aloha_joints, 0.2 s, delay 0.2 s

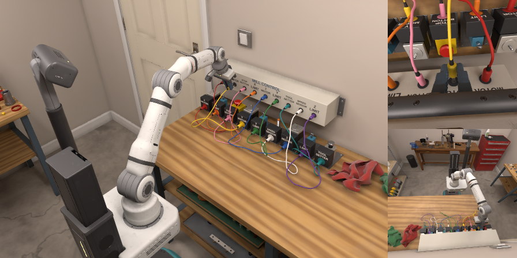R joints -12 38 64 -6 57 16, 775 135 196, 37 -1 -93, 3 100 1, 14. Torso joints 382. Base. Camera -434 -910 1110, 54 60 -59, 69 -71 -9
[-0.212, 0.664, 1.119, -0.100, 0.987, 0.279, 0.13, 0.382, 0.000, 0.000, 0.000]

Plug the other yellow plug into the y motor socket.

[-0.203, 0.741, 0.987, -0.092, 1.044, 0.261, 0.00, 0.382, 0.000, 0.000, 0.000]
